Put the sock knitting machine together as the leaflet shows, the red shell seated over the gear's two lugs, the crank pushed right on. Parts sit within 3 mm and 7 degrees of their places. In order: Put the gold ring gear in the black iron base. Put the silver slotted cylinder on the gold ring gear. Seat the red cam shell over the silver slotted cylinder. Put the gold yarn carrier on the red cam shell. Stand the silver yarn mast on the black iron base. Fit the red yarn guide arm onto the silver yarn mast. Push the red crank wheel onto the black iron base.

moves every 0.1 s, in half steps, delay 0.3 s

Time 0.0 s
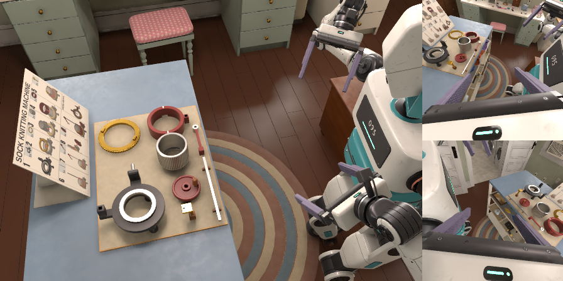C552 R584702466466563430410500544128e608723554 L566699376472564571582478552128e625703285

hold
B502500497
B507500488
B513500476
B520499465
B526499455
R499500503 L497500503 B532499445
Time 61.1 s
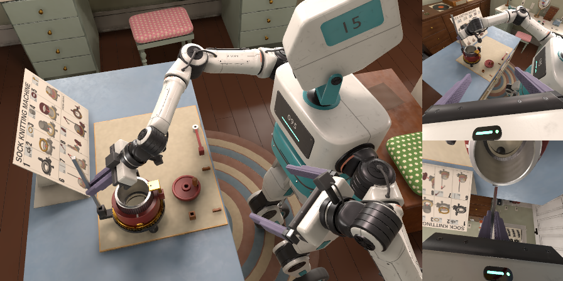C552 R409730390425564483522500403009e483682472 L532679358452564560563478575128e603698302

R500510500
R500520500503500501500
R500526500
R501524497
R500514500
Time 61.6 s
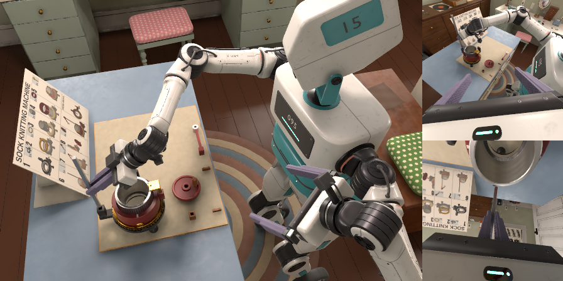C552 R409732390425564483522501402009e483683472 L532679358452564560563478575128e603698302

R500504500
hold
hold
hold
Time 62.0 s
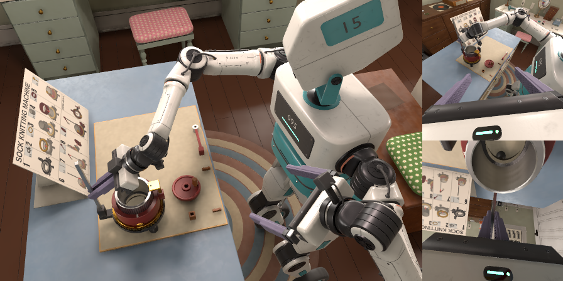C552 R409736390425564484522501402009e483684472 L532679358452564560563478575128e603698302

R500512500
R500526500
R500534500
R500530500
R500520500
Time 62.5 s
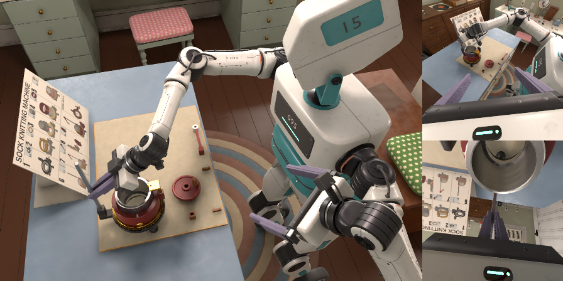C552 R409738389425564484522501402009e483686472 L532679358452564560563478575128e603698302

R500514500
hold
hold
hold
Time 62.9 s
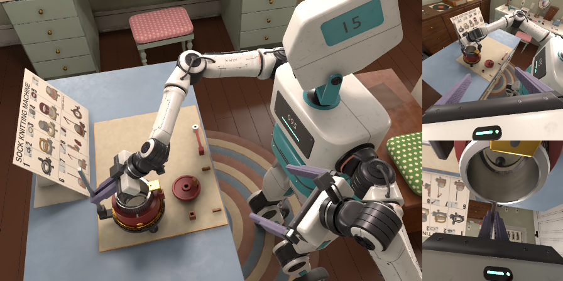C552 R409743389425564484522501402009e482688471 L532679358452564560563478575128e603698302

R500502500499502498518
hold
hold
hold
R500500500
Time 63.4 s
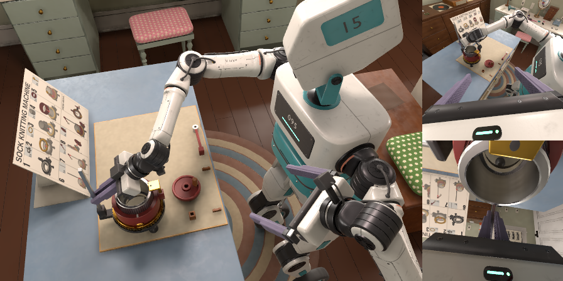C552 R409743390425564484521501402009e482688471 L532679358452564560563478575128e603698302

hold
R508492503
R525478507
R537460510498502496500
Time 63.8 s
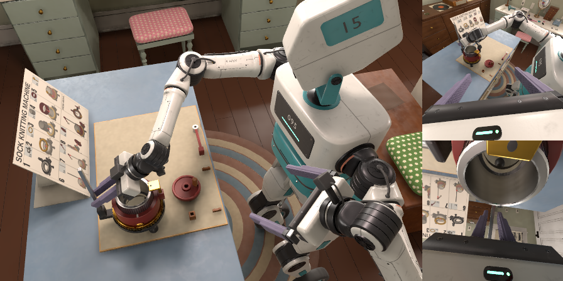C552 R409744389425564484521501402027e482688471 L532679358452564560563478575128e603698302

R540444511493506488500
R537450519489512481509
R533472531485516476500
R532496543484518472500
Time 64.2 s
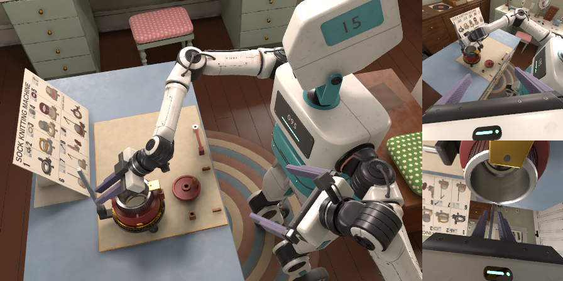C552 R416735391427566484519497402027e482683475 L532679358452564560563478575128e603698302

R530514550484518472500
R532522554484516472500e494500557
R533526556484516472500
R533524556484518472500
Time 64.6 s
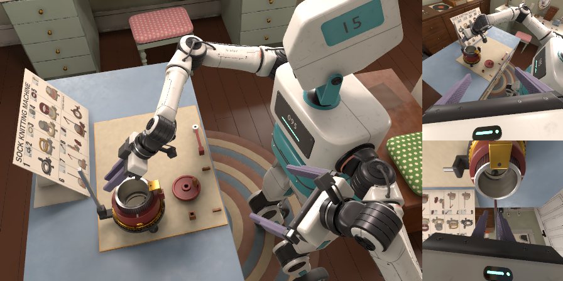C552 R423732398437576484507485401036e482680484 L532679358452564560563478575128e603698302

R533524556484518472500
R534522553484518472500
R534524553484518472500
R534522553484516472500
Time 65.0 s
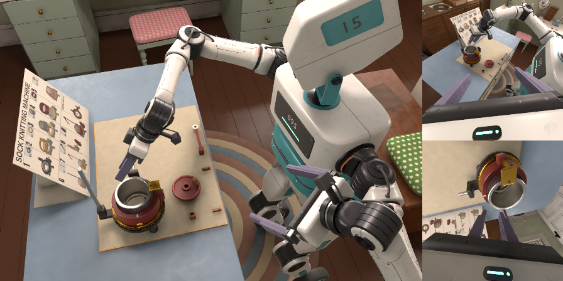C552 R430738411451585480490472405036e481682499 L532679358452564560563478575128e603698302

R532522554483516470500
R532522554483518470500
R534522553484518472500
R533520551484516472500
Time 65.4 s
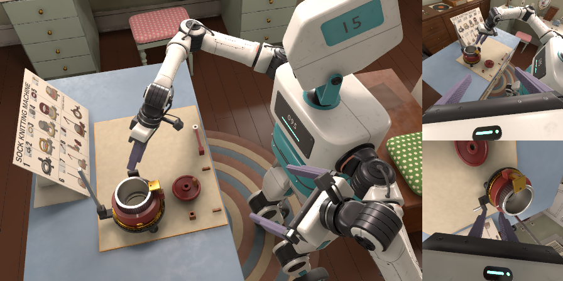C552 R438743424469591473468463413036e483687514 L532679358452564560563478575128e603698302

R533518551484516472500
R534520553484516472500
R531520552484518472500
R531520552484518472500
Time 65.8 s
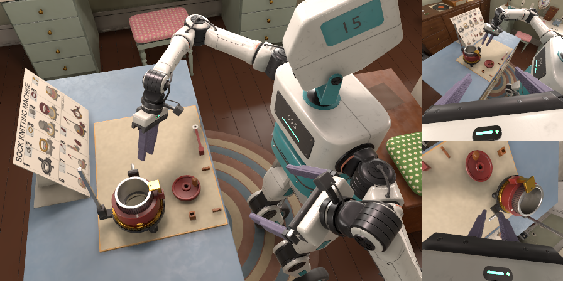C552 R446748435484592464449461423036e488693528 L532679358452564560563478575128e603698302

R533518551484516472500
R533518551484516472500
R531518552484516472500
R533518551484516472500
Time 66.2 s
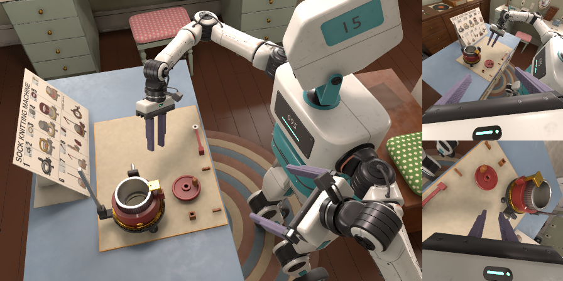C552 R452751445495589454434463435036e496699541 L532679358452564560563478575128e603698302

R536518548484516472500
R539522544484518472500
R542526541482518473500
R548530536482516473500
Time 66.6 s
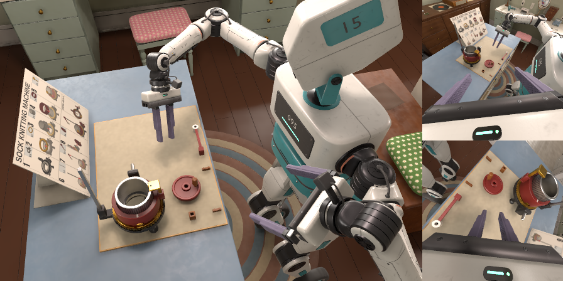C552 R459755457506582443419471449036e507703552 L532679358452564560563478575128e603698302

R555532531484516472500
R559534525484516472500
R561538520484516474500
R556534515486514478500
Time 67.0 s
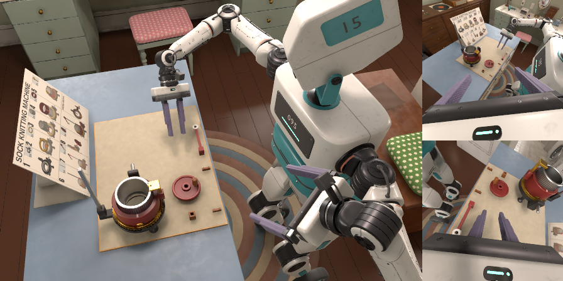C552 R469761465514571431409482463036e519704560 L532679358452564560563478575128e603698302

R546528511488510481500
R530520504493506488500
R513508501
R504502500
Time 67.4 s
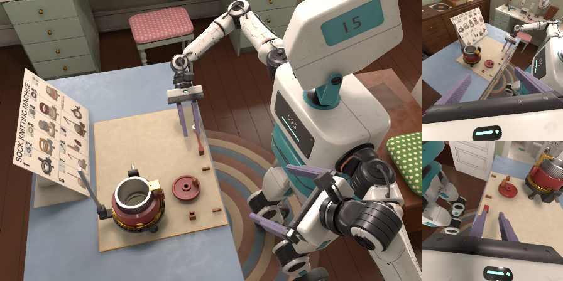C552 R482769469517560422403496476036e528703564 L532679358452564560563478575128e603698302

hold
hold
hold
hold
R499500498
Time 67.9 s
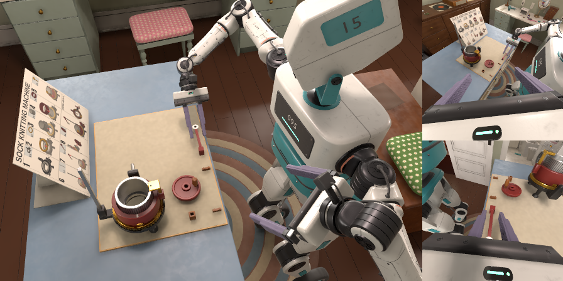C552 R485771469518557420403499478036e529703564 L532679358452564560563478575128e603698302

hold
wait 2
R504510485499502498500
R509522470
R510528458
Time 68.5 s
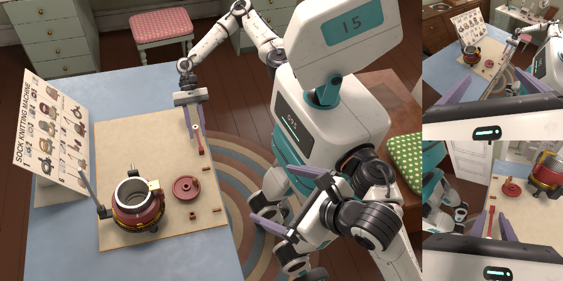C552 R485771469518557420402499478036e529703564 L532679358452564560563478575128e603698302

R510530457
R510526463
R507518475
R503510488
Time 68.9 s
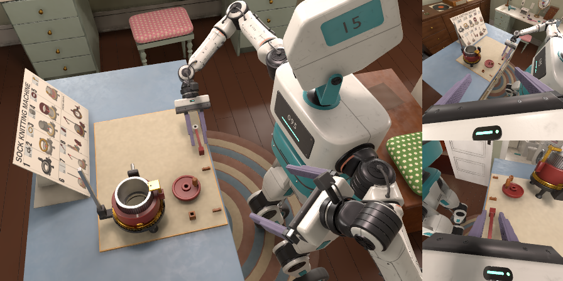C552 R487777460518557420402500478036e523705562 L532679358452564560563478575128e603698302

hold
hold
R500500500500500500464
hold
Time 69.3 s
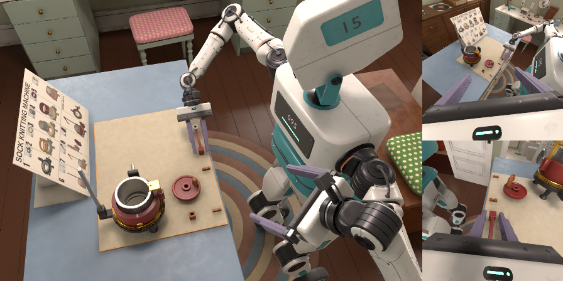C552 R488779457518557420402500478036e521706561 L532679358452564560563478575128e603698302

hold
hold
hold
hold
hold
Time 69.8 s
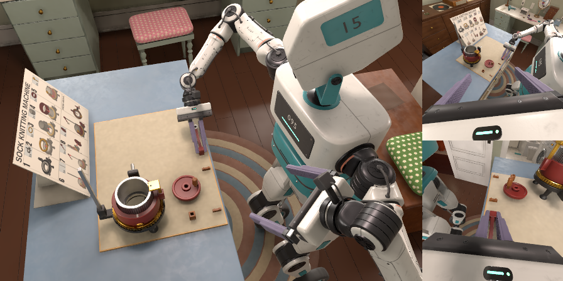C552 R488779457518557420402500478018e521706561 L532679358452564560563478575128e603698302

hold
R491480495500504500500
R480460489500508500500
R461446475502514499500
R443440464502520499500
R433434455500524500500
R434432452498528501500
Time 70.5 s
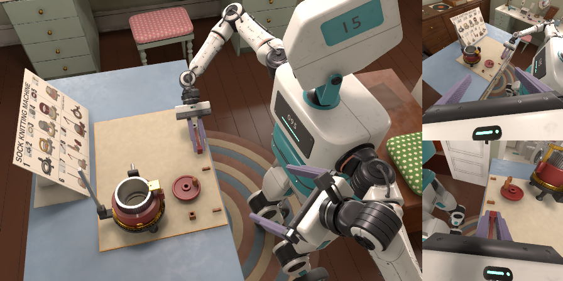C552 R485773456514557419402500483018e521705561 L532679358452564560563478575128e603698302

R436432452500530500500e472492486
R435432450500532500500e467486479 Le505496502
R436434447500532500500
R440434447500532500500
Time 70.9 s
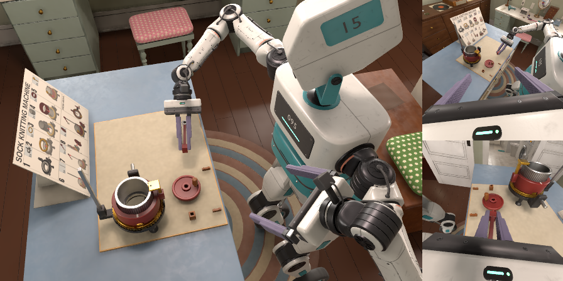C552 R468757445497558418400501504018e516705558 L532679358452564560563478575128e603698302

R442434447499534498500
R441434445499536498500e451470456
R441434445500536500500e449460448
R442432447500536500500e448460440 Le498502501
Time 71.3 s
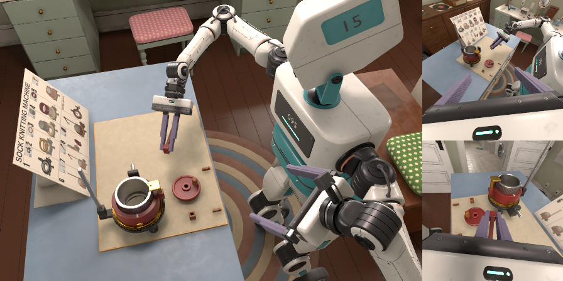C552 R456744434480558421403501525018e506701551 L532679358452564560563478575128e603698302

R440434447502536499500
R442434447500536500500
R445434448500536500500
R445434448500536500500
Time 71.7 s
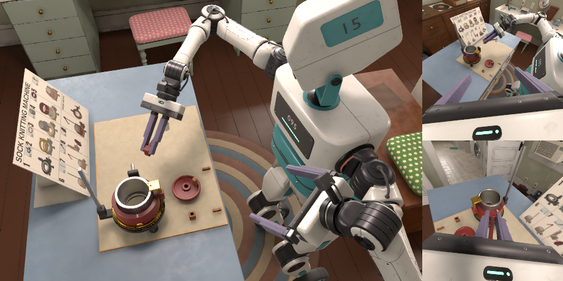C552 R444729422461559429413501549018e494693538 L532679357452564560563478575128e603698302

R443434448500536500500e470448406
R445434448500536500500e479446400
R446434449502534499500e487450394
R446436449502534499500e496452389
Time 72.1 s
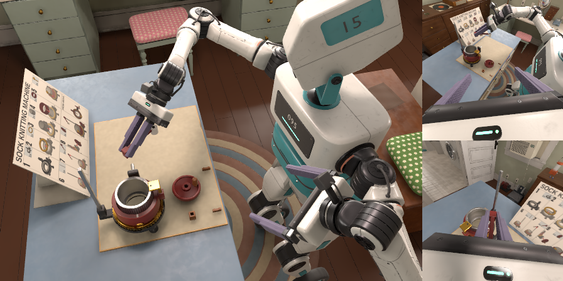C552 R431715410444559442429501570018e486683519 L532679358452564560563478575128e603698302

R446436449500536500500
R446438451500536500500
R452456455500534500500
R460478463501532502500
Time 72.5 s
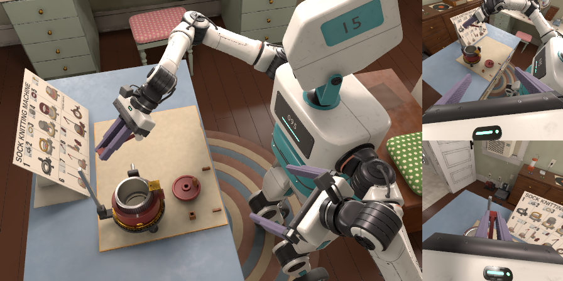C552 R419700399431560460450501586018e484672494 L532679358452564560563478575128e603698302

R473508479501526502500
R488530492501516502500
R494526501500508500500
hold
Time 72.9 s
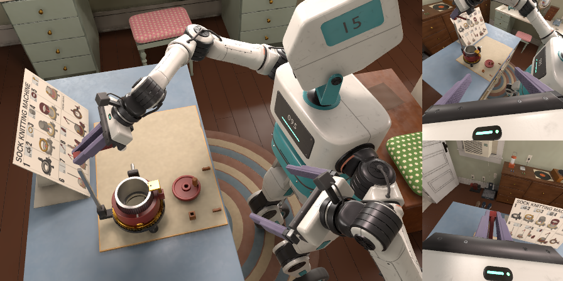C552 R409693390423561480475500597018e489669471 L532679357452564560563478575128e603698302

hold
R502502499
hold
hold
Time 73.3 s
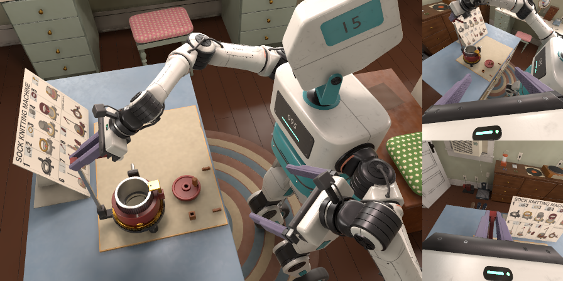C552 R408696390422560483478500598018e489670470 L532679358452564560563478575128e603698302

R502510499
R504518498501500502500
R502522499
R500522500
R500514500
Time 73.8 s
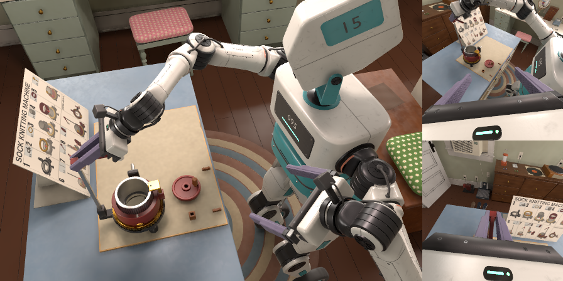C552 R409697390422560483478500598018e488671470 L532679358452564560563478575128e603698302

hold
R501500502
hold
R500502500
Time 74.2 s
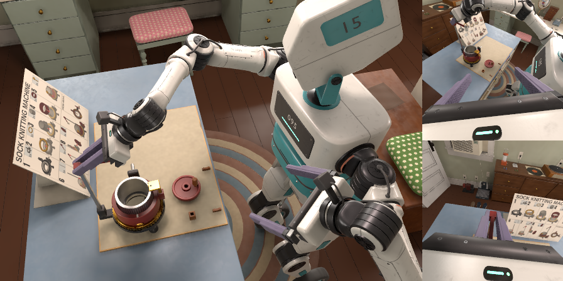C552 R409701389422560483478500598018e487672471 L532679358452564560563478575128e603698302

R500512500
R500524500
R500522500
R500514500
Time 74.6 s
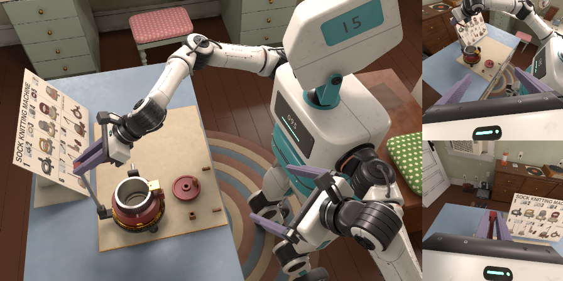C552 R409702390422560483478500598018e487673471 L532679358452564560563478575128e603698302

R500506500
hold
hold
R499506498501500497518
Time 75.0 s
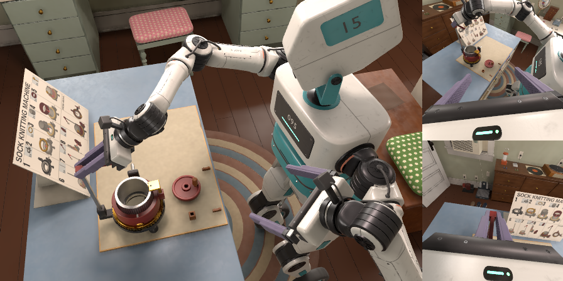C552 R409705390421559483478500598018e486674472 L532679358452564560563478575128e603698302

hold
hold
R500506500
hold
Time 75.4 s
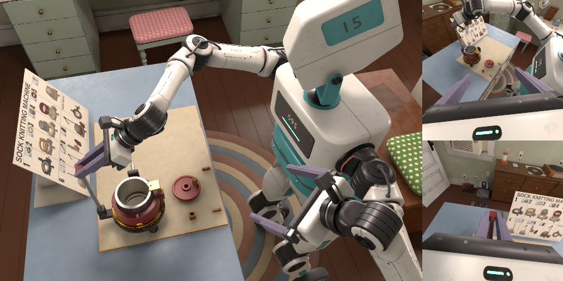C552 R409705390422560483478500598018e486674471 L532679358452564560563478575128e603698302

hold
R504496500
R519486505
R536472508
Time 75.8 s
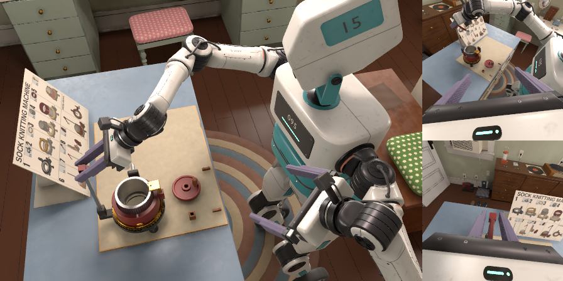C552 R408706390422560483478500598036e486674471 L532679358452564560563478575128e603698302

R549458512500498500500
R558452512502496499500
R568446516503486497500
R576446520502476495540
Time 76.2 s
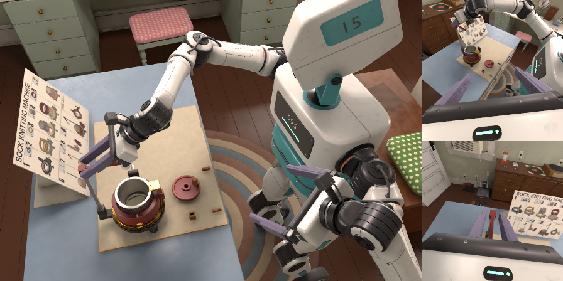C552 R416700391422560482477500597036e487670475 L532679358452564560563478575128e603698302

R578472530504470494540
R576510535507466495540e498498586
R567548539506466493540
R559572540506468493540
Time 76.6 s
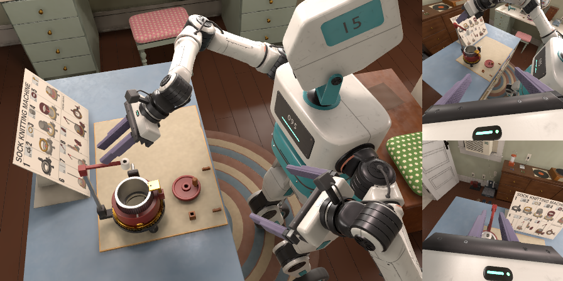C552 R432690395427562471462498593036e488664488 L532679358452564560563478575128e603698302

R550586541506468493540
R548588540506468493535
R549590542506468493500
R549590542506470493500e508548579
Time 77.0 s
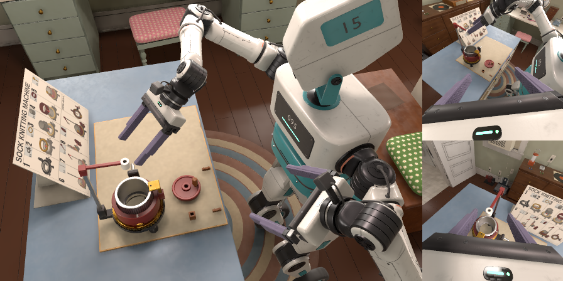C552 R447706405440566456438496579117e487671507 L532679358452564560563478575128e603698302

R549588542506470493500e514546572
R549586542506470493500e519546568
R549588542506470493500
R549588542504470494500
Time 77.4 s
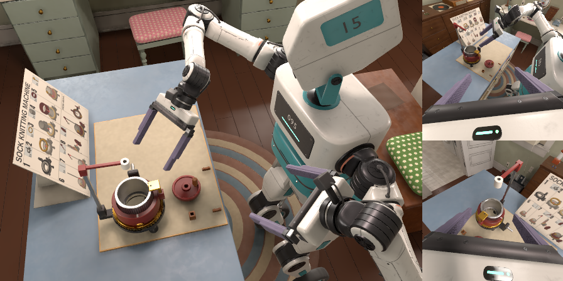C552 R457725415454570446421496562122e488682524 L532679358452564560563478575128e603698302

R549588542504470494500
R548586545505470496500
R548586545507470495500
R545582539506472493500
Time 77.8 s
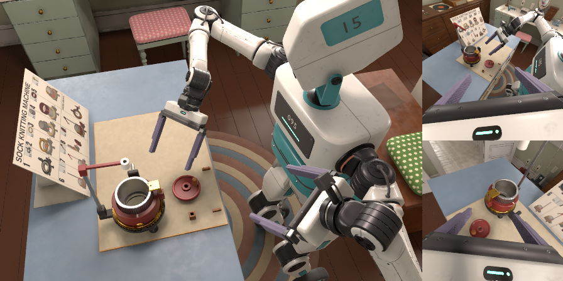C552 R467742423468573440411498545122e494693538 L532679358452564560563478575128e603698302

R533568525504478494500e519518524
R518550512503484497500e506510508
R508528503502492499500e500504500
R502510499
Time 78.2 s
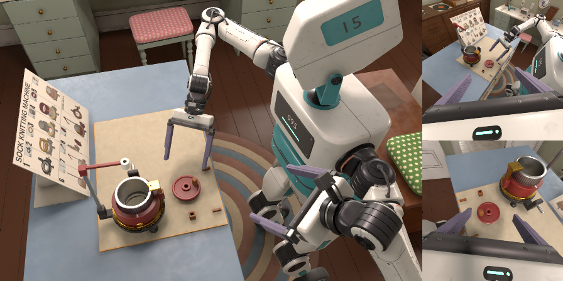C552 R476760431483576437403500526122e501700546 L532679358452564560563478575128e603698302

hold
R500500500
hold
hold
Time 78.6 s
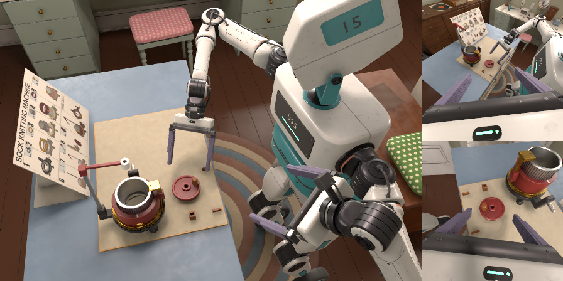C552 R477763431486577437403500522122e501701546 L532679358452564560563478575128e603698302

R497516488500498500500
R495532474
R493544464
R493548459
R493544464
R494536470
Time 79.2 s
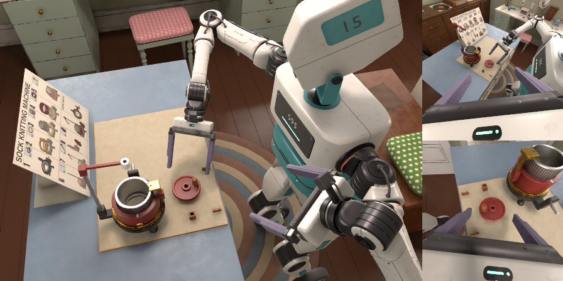C552 R477768427487577437402500521122e496702541 L532679358452564560563478575128e603698302

R494530476e482508473
R497522482
R497512488
hold
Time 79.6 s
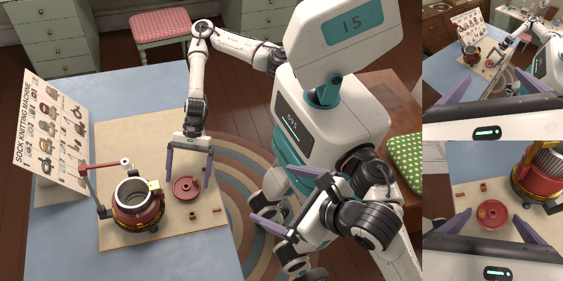C552 R475777420487577437402501521122e490706533 L532679358452564560563478575128e603698302

hold
R499498503500500500460
R501498502500500500460
R500500500500500500460
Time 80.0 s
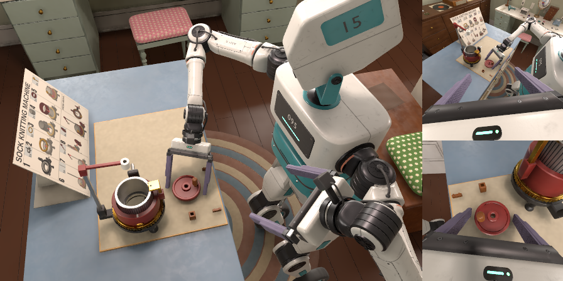C552 R475780417487577437402500521122e489706532 L532679358452564560563478575128e603698302

hold
hold
R500500500500500500460
R500500500500500500490
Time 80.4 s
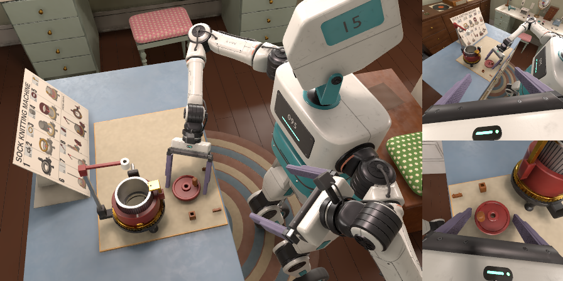C552 R475780418487577437402500521114e489706532 L532679358452564560563478575128e603698302

R500500500500500500490
R500500500500500500490
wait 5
R499482507497502497500
R497464514495506493500
R493452525487512486500
R490452537482516479500
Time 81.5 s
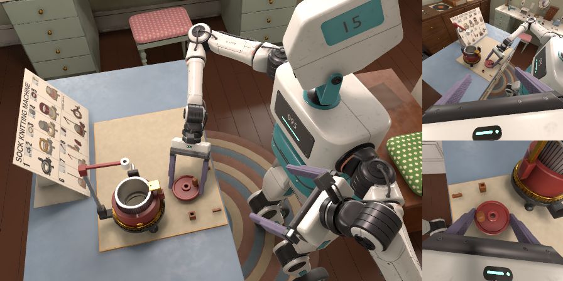C552 R475779418487577437402501521098e490706533 L532679358452564560563478575128e603698302

R488454542479518476500
R485458541481518476500
R483464536481520476500
R479468531481520476500
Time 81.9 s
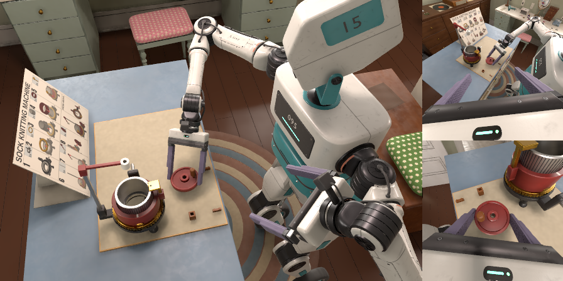C552 R473770424489571431406515530098e498704544 L532679358452564560563478575128e603698302

R474474531481520476500
R471478528479518476500
R466484523479520476500
R465488519481520476500
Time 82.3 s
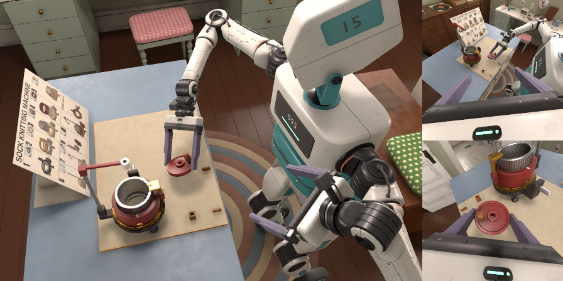C552 R469762432491562422416537540098e507705552 L532679358452564560563478575128e603698302

R463494516481518476500
R458498514479520476500
R455502513479520476500
R455502511481520476500
